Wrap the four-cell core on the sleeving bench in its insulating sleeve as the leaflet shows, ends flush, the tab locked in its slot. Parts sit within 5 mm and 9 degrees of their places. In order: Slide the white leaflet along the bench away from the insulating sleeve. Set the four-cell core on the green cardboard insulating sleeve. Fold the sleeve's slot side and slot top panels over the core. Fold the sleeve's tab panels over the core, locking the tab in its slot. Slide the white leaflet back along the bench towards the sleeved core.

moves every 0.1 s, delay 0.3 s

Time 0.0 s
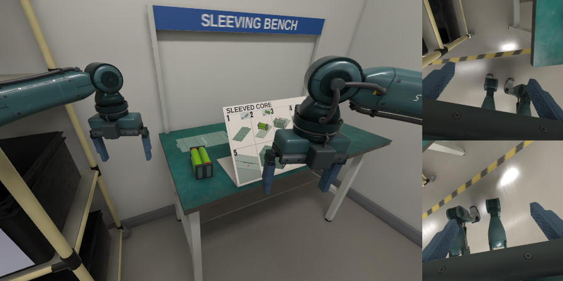C529 R544565315500600501600500504110e613522285 L441570348500600500600500505110e398526288 E498529

hold
R500497500 L500497500
R500491500e500491500 L500491500e500491500
R500482500e500482500 L500482500e500482500
R500476500e500477500 L500475500e500477500
R500474500e499476500 L500473500e501476500
R500476500e499477500 L500476500e501477500
R500479500e500479500 L500480500e500479500
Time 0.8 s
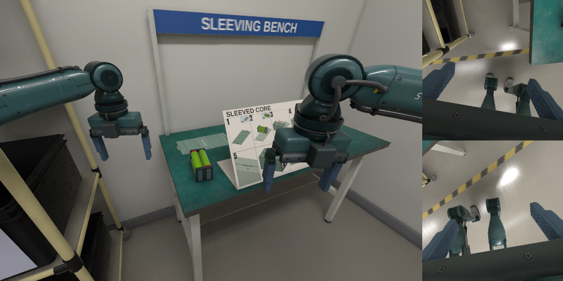C529 R545564315500600501600500504110e613522285 L441569348500600500600500505110e398526288 E498529

R500484500e501481500 L500485500e499481500
R500492500e501488500 L500492500e498488500
hold
hold
hold
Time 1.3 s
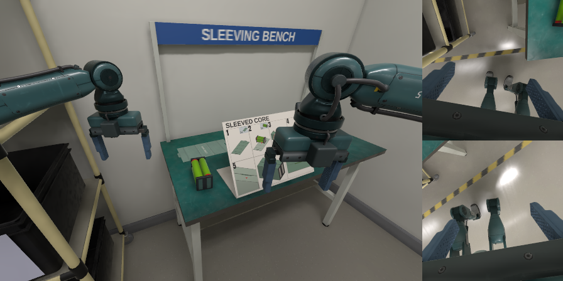C529 R544565315500600501600500504110e613522285 L441570348500600500600500505110e398526288 E498529

hold
R505496503502500500500
R511493508505500500500
R521488514509500500500
R529484518512500500500
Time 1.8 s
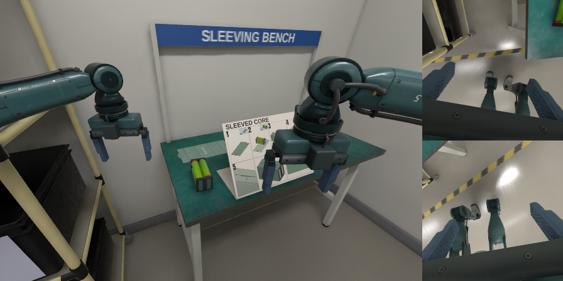C529 R545564315500600502600500504110e613522285 L441570348500600500600500505110e398527288 E498529

R535481522514500501500
R538479525516500501500
R537479525515500500500
R533481522514500500500
R524486516511500500500
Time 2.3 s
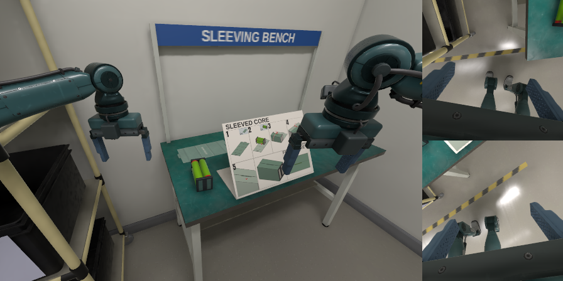C529 R561556325498597523600501504110e622525274 L441570348500600500600500505110e397527288 E498529

R516491510507500500500
R507495505
hold
hold
hold
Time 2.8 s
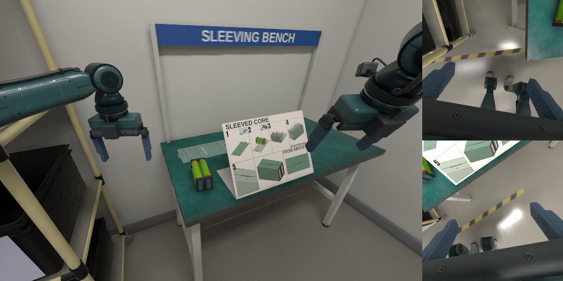C529 R572549333498592539600500505110e627528268 L441570348500600500600500505110e397527288 E498529

B500499500
B502497501
B504494503
B507491504
B509488505
B511485507
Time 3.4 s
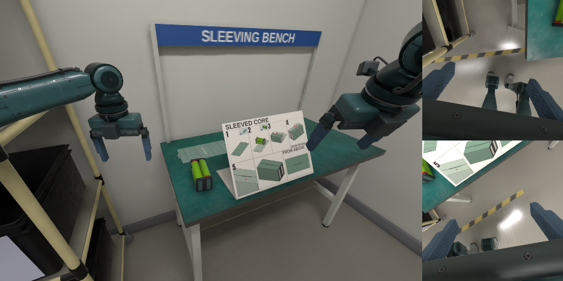C529 R572549333498592539600500504110e627528268 L441570348500600500600500505110e398527288 E498529

B513482508
B516480509
B518477510
B520474512
B521472513
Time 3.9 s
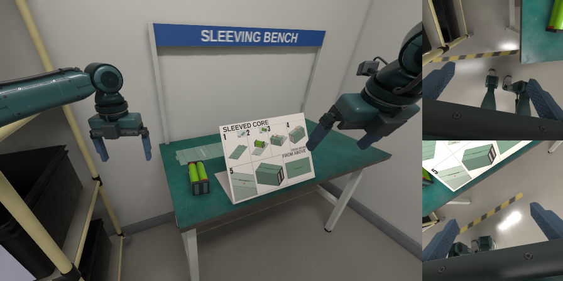C529 R572549333498592539600500504110e627528268 L441570348500600500600500505110e397527288 E498529

B522470513
R500500500 B524468514
B526466515
B527465516
B528463517
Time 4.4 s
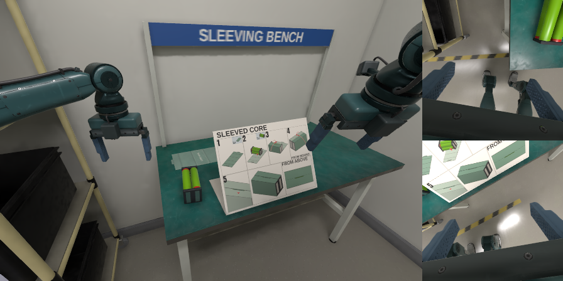C529 R572549333498592539600500504110e627528268 L441570348500600500600499505110e398527288 E498529

B529462517
B529461518
B530461518
B530461518
B530460518
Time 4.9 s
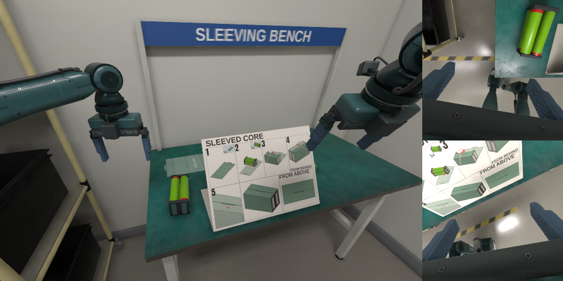C529 R572549333498592539600500504110e627528268 L441570348500600500600500505110e397527288 E498529

B530460518
B531460518
B530460517
B529461517
B529463517
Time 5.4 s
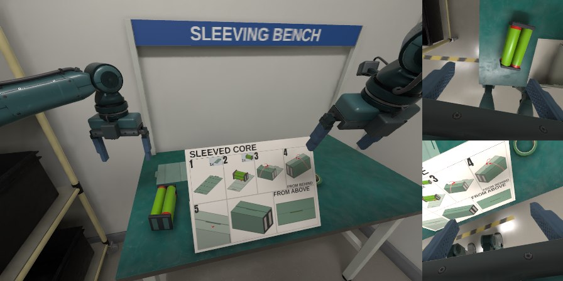C529 R572549333498592539600500504110e627528268 L441570348500600500600500505110e397527288 E498529

B528464517
B527465516
B525467515
B523469514
B522470513
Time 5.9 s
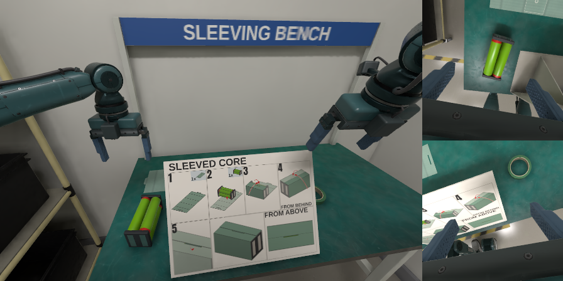C529 R572549333498592539600500504110e627528268 L441570348500600500600500505110e397527288 E498529

B521472512
B519475511
B517478510
B515480509
B513483508
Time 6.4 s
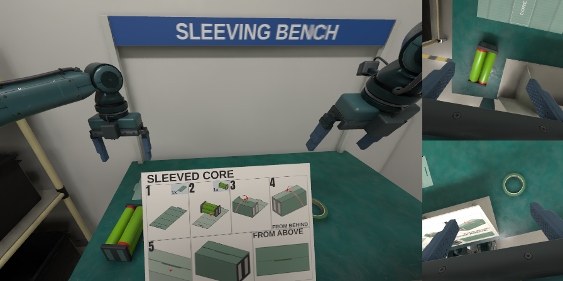C529 R572549333498592539600500504110e627528268 L441570348500600500600500505110e397527288 E498529

B510486507
B508489505
B506492503
B504495502
hold
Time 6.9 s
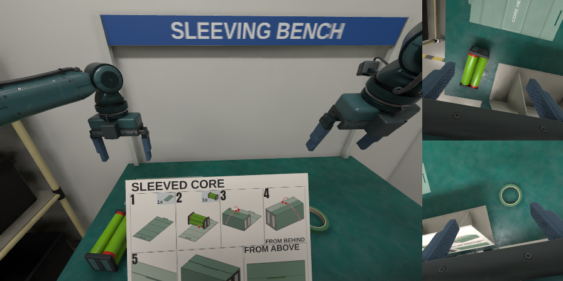C529 R572549333498592539600500504110e627528268 L441570348500600500600500505110e397527288 E498529

hold
hold
hold
hold
E508503
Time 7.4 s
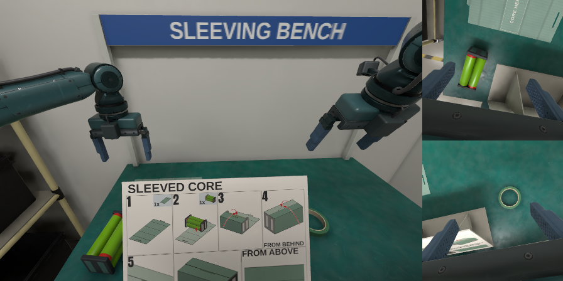C529 R572549333498592539600500504110e627528268 L441570348500600500600500505110e398527288 E498529

E529512
E554523
E568528
E558524
hold
hold
